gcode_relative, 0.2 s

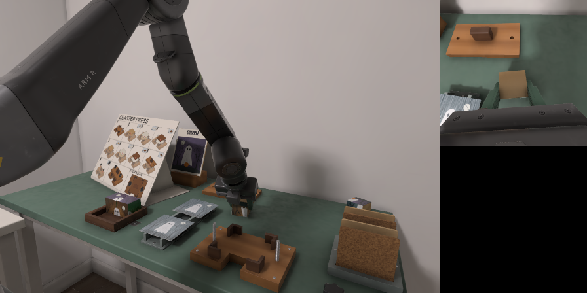R 699 -79 32, 61 11 -79, 16 -99 -1, 47. Base. Camera 12 -379 366, 86 47 -20, 48 -88 1

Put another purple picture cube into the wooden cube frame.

G91 G1 X0.2 Y0.4 Z16.5 A-0.2 B1.4 C3.0 S37.5
